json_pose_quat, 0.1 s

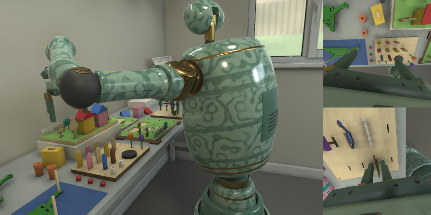R 485 -289 22, 0 0 -100, -97 -26 0, 22. L 404 439 207, 0 0 -100, 0 -100 0, 110. Base. Camera -338 862 420, 61 -75 -25, -79 -62 -5
{"right": {"position": [0.485, -0.289, 0.022], "rotation": [0.002, -0.794, 0.608, 0.000], "gripper": 0.022}, "left": {"position": [0.404, 0.439, 0.207], "rotation": [0.000, -1.000, 0.000, -0.002], "gripper": 0.110}, "base": [0.000, 0.000, 0.000]}

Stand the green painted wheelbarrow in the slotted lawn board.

{"right": {"position": [0.484, -0.289, 0.022], "rotation": [0.002, -0.794, 0.608, 0.001], "gripper": 0.000}}
